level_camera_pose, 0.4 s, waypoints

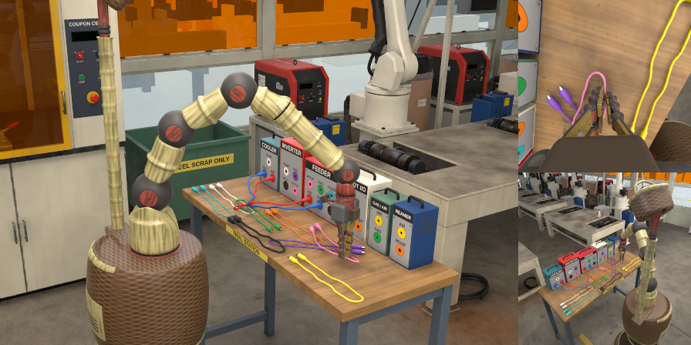R 279 914 1806, 1 100 0, -66 1 -75, 4. Base. Camera 958, 0 34 94, 100 -1 0
R570729701501600500434501425004 B500500500

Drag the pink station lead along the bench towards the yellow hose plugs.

R571734698502600499434501425022
